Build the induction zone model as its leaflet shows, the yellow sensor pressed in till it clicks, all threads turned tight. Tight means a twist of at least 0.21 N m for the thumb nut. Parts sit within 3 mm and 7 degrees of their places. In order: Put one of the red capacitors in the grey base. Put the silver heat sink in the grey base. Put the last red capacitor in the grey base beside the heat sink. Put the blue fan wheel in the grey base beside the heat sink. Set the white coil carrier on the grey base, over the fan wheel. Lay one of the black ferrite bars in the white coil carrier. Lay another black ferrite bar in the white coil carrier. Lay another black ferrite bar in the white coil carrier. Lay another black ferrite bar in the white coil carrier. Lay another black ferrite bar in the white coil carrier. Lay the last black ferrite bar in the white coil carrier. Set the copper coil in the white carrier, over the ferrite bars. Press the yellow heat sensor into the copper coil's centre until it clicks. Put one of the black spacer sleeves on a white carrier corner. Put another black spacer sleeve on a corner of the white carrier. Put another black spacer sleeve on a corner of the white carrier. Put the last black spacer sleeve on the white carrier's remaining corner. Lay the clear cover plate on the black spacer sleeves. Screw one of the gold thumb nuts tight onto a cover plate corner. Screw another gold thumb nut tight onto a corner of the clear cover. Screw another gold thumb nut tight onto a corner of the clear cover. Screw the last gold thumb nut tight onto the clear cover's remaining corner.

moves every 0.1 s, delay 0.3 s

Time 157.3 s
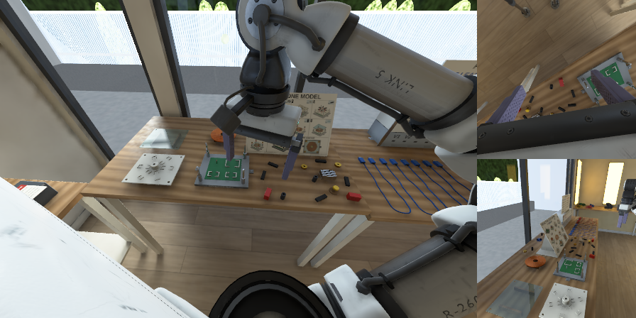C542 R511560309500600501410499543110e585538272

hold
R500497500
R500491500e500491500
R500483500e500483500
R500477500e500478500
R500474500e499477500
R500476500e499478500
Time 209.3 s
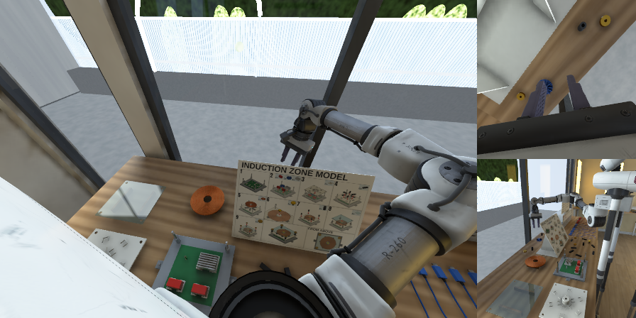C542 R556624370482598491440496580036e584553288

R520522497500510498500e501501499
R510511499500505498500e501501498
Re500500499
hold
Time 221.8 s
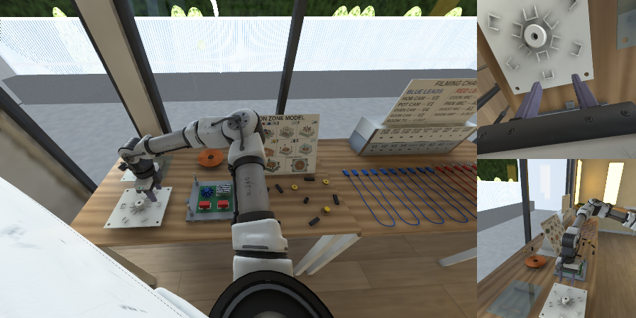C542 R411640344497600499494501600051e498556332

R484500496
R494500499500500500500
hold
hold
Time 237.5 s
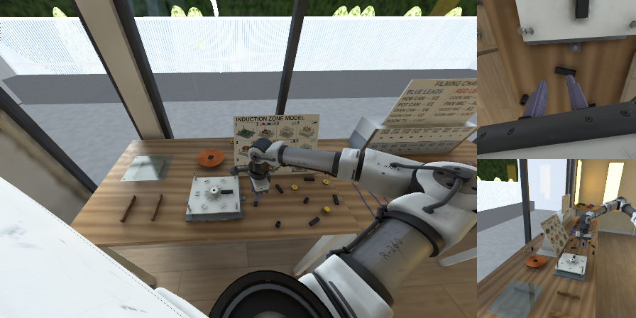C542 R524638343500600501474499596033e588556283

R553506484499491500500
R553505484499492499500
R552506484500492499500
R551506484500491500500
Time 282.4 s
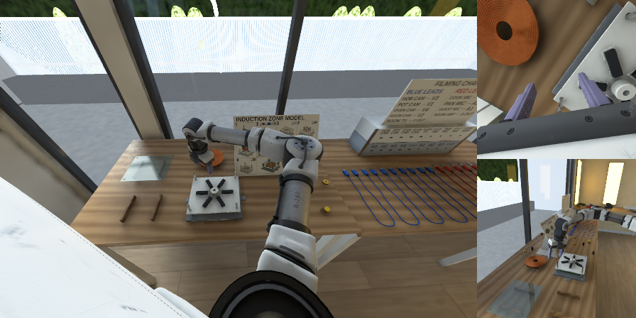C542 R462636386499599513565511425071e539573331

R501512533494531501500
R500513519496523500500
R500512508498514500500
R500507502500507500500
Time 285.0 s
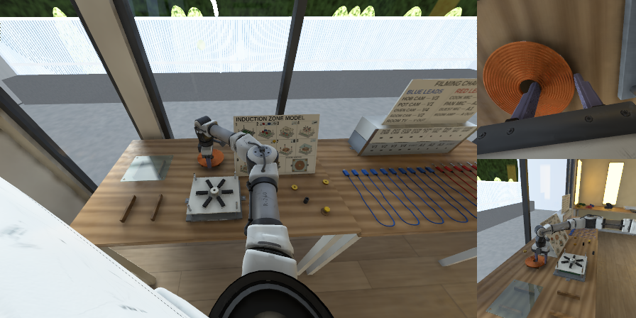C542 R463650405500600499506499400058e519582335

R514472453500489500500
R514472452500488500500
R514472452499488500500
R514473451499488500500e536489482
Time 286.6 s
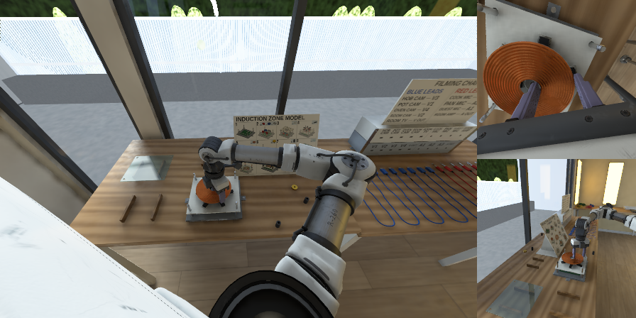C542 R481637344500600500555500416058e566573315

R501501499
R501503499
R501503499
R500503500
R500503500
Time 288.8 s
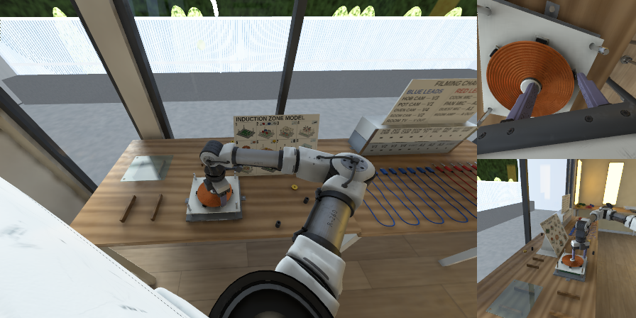C542 R482640343500600500555500416068e567574315

R525478498
R539486498
R548498497
R552506497
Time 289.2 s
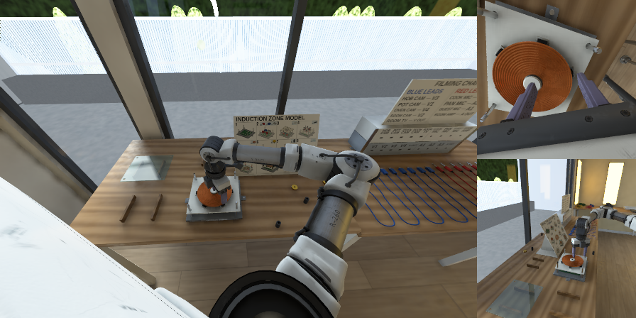C542 R485633343500600500555500416068e571570311

R553507497
R553507497e527507458
R552507497e524507458
R552507497e521507458
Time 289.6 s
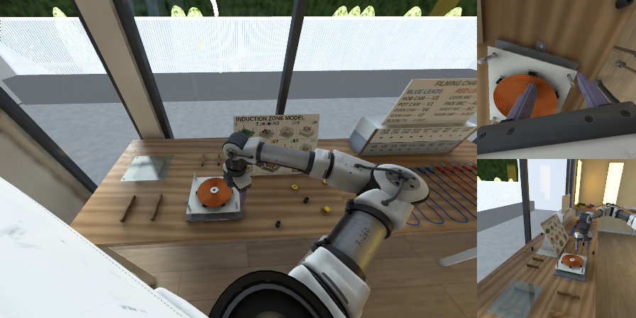C542 R505632342500600500555500416064e585571295

R553506497
R553506497
R553507497500500500500
R553507497
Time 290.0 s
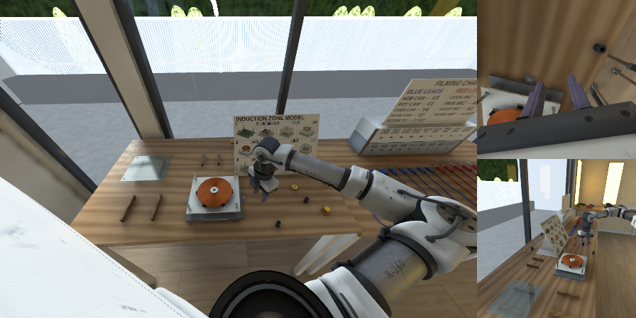C542 R528635341500600500555500416038e594574277

R552507497
R552506497
R553507498
R553507498
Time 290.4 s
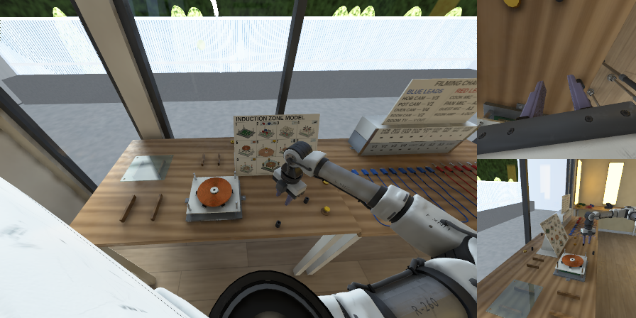C542 R551638340500600500555500416038e598575262

R553507497
R550506497e501506485
R546505497
R536504498
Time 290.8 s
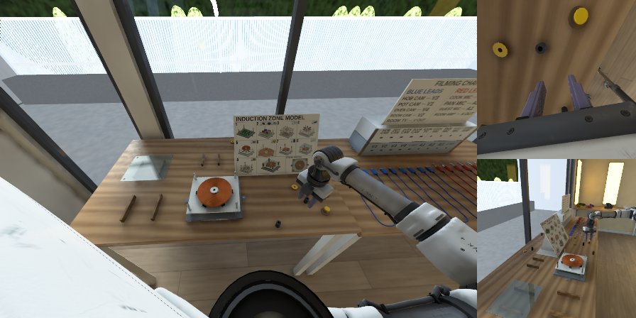C542 R574641339500600500555500416038e599576252

R525503499
R512502500
R504501500
hold
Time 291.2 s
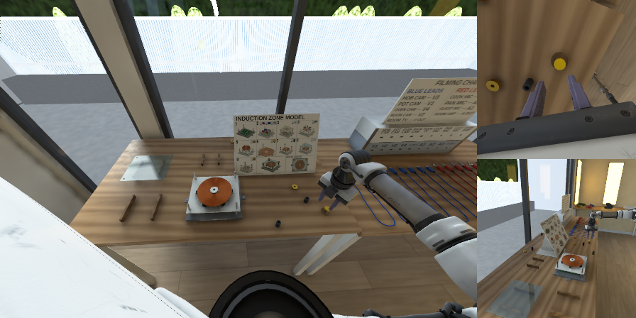C542 R592642337500600500555500416038e600578248

hold
R501508501
R502516501
R501520501
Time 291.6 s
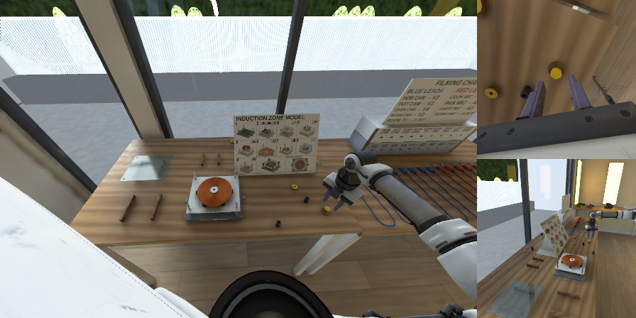C542 R594643337500600500555500416038e600578248

R501518501501500500462
R500511500
R500504500
hold
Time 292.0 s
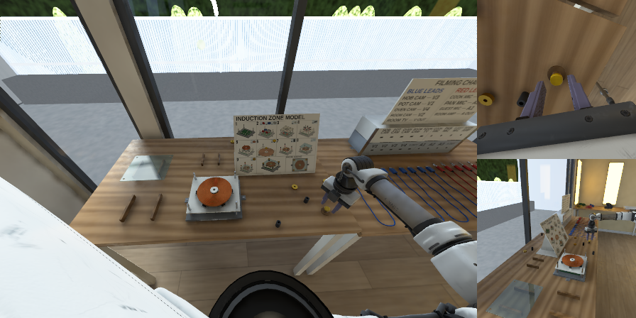C542 R594650338500600500555500416038e600581249

hold
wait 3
R500492500
R499483500
R492473501
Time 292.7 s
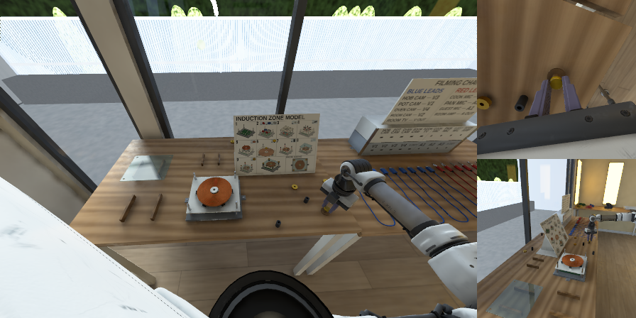C542 R594651338500600500555500416021e600582249

R482468502
R466475504
R454487506
R448494507e499498518
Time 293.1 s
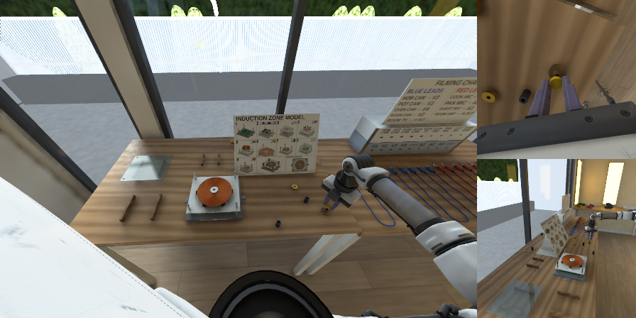C542 R592643338500600501555500416021e600576249

R447496507e498501523
R447497507
R447497507
R447497506
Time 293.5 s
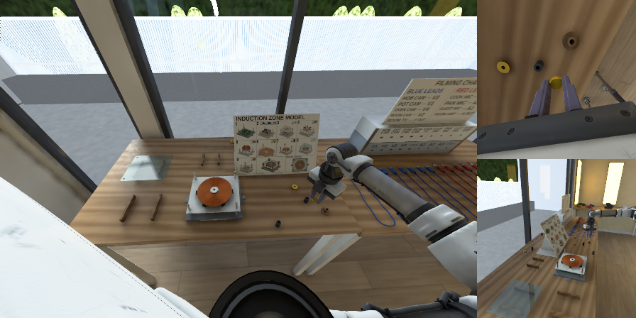C542 R572637341501600501555500416021e599575256

R447497506
R447497507
R447497507
R447496507
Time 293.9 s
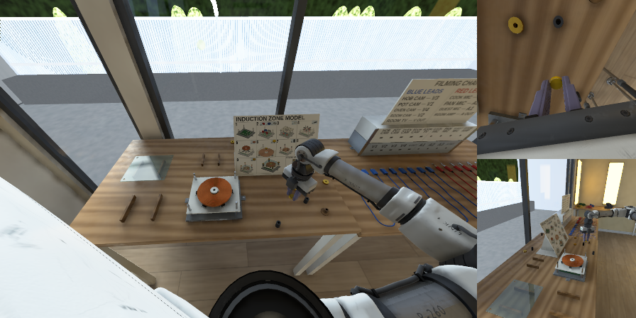C542 R549636343500600501555500416021e596574269

R447496507e482499541
R447497507e478502543
R447497507
R447497507
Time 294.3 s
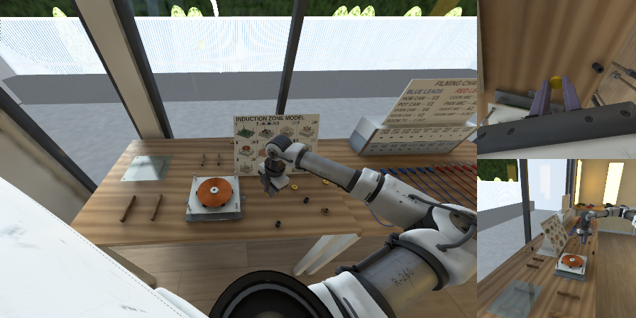C542 R526635346500600501555500416021e590572286

R447497507500500500500
R447497507
R448496507
R451496507
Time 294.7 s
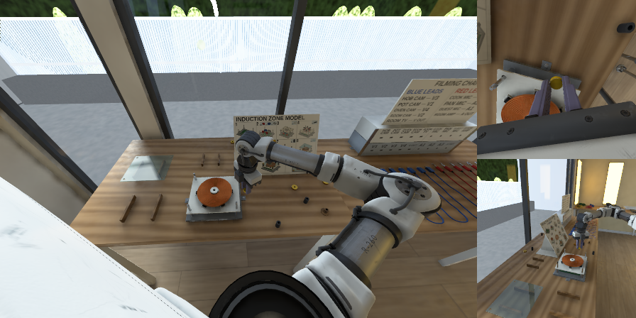C542 R503634349500600500555500416021e578571304

R456498506
R470503504
R484508502
hold
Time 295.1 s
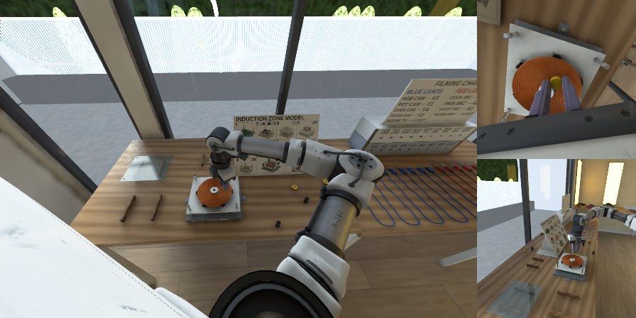C542 R482632352500600500555500416021e562570318

R499502500
R500500500
hold
hold
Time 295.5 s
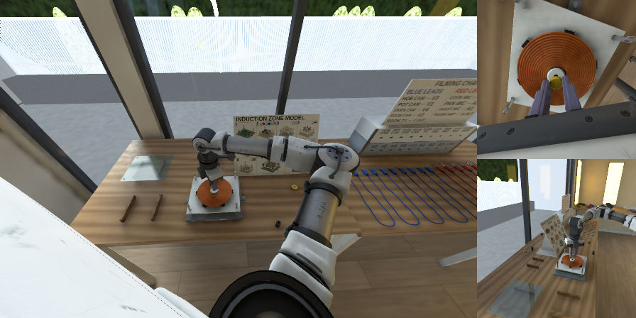C542 R475634353500600500555500416021e559571321

R500502500
R500504500
R500505500
R500505500
R500505500
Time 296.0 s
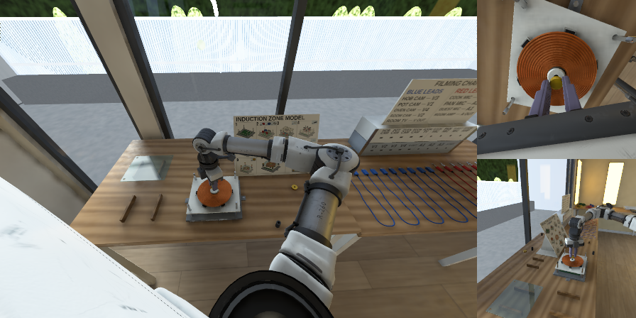C542 R475635353500600500555500416021e559571321

R500504500
R500505500
R500506500
R500505500
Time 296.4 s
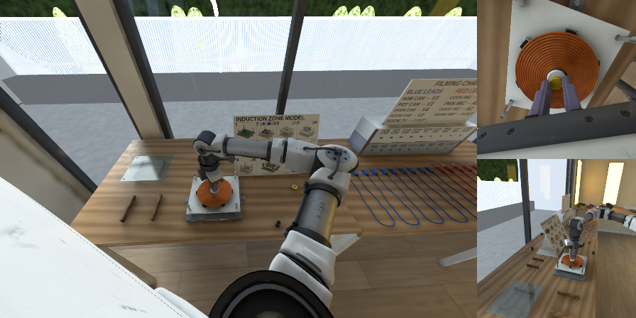C542 R475637353500600500555500416021e559572321

R500504500
R500500500
hold
hold
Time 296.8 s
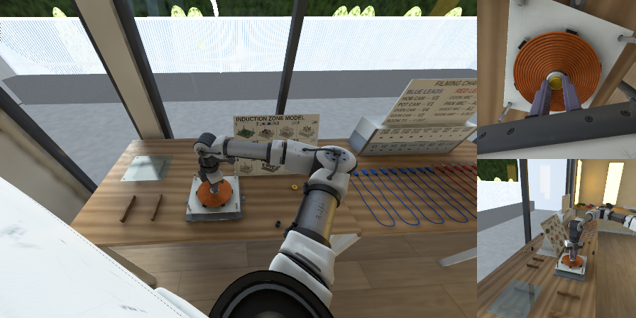C542 R475639353500600500555500416021e559573321

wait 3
R500503500
R500506500
R500509500
R500511500
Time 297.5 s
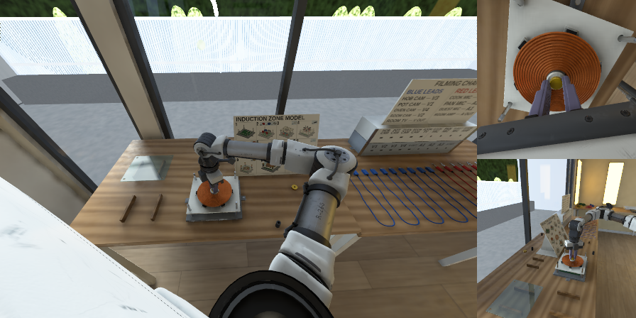C542 R475639353500600500555500416021e559573321

R500511499
hold
hold
R500505499
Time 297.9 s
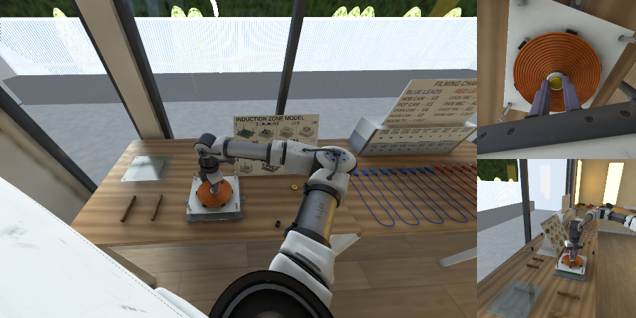C542 R475639353500600501555501416021e559573321

R500499499
R500498499
hold
hold
hold
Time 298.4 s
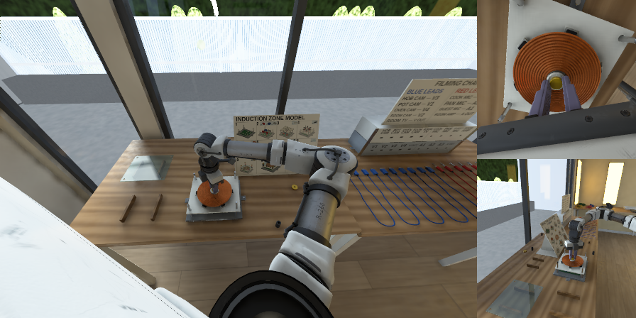C542 R475639352500600500555500416021e559573321

hold
R500500500
hold
hold
hold
R500500500500500500511
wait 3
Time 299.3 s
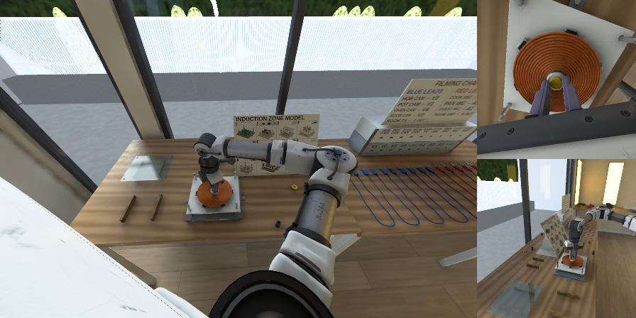C542 R475639353500600500555500416021e559573321

R500498500
R500490500
R500480501
R502467502
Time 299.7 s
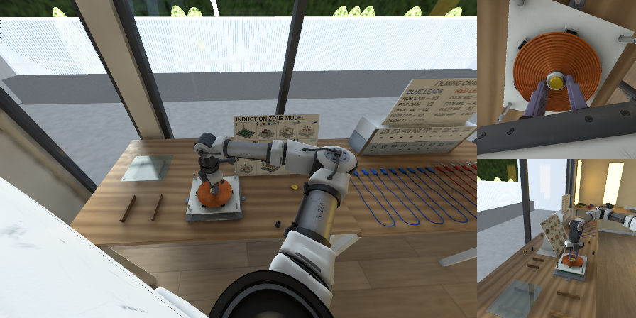C542 R475639353500600500555500416032e559573321

R505457504500501500505
R510451507500503502500
R515450509500504502500
R520452513499504503500
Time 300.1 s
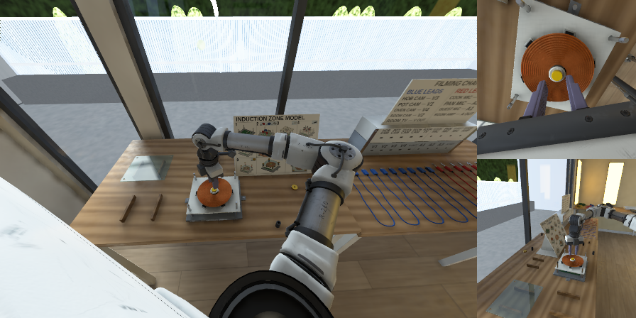C542 R476625353500600501554501416032e560566319

R522454516499505504500e510487488
R526456518499506504500e510489488
R528458519499506504500e509490489
R526461518500506503500e506489491
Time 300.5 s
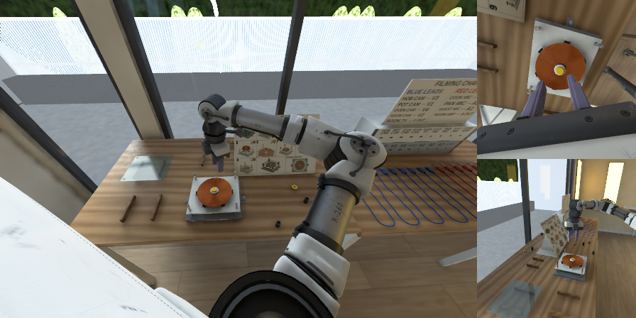C542 R484604359495600500549503413037e564558314

R523465516500506503500
R517474512499504502500
R512483508499503502500
R506492504
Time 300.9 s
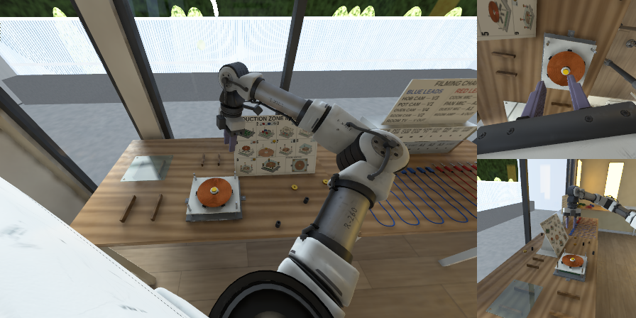C542 R496586367489599500540504408037e567554310

hold
hold
hold
B503499500
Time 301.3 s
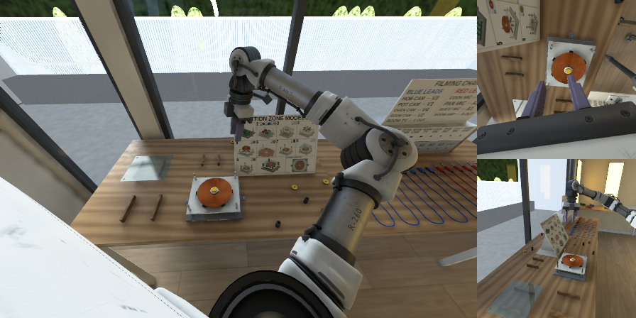C542 R498583368488599499538504408037e567552309

B511498500
B521496501
B532494501
B542492501
B551491501
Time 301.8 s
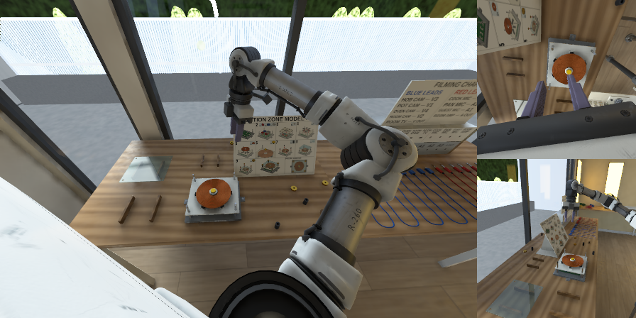C542 R498583368488599500538504408037e567552310

B557490501
B562489501
B565488501
B567488501
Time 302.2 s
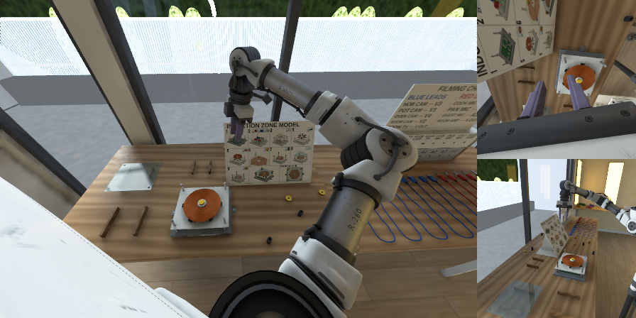C542 R498583368488599500538504408037e567552309

B566488502
B564488502
B560489501
B554490501
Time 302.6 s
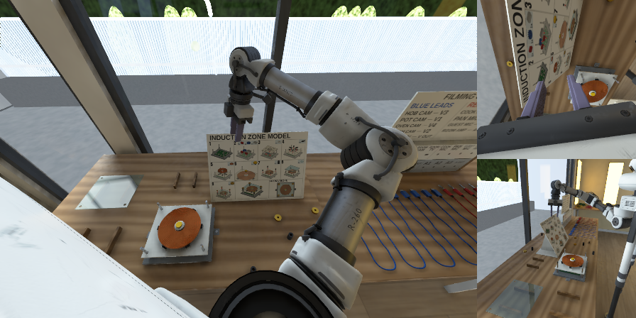C542 R498583368488599499538504408037e567552309

B546491501
B538493501
R499499499 B528495500
B518497500
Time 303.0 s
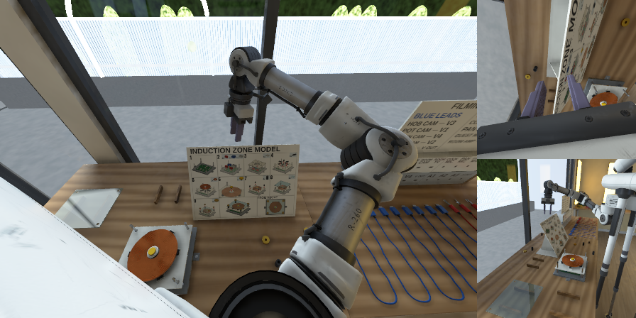C542 R498583368488599499538504408037e567552309

hold
hold
hold
R504505502500501501500 B501500500
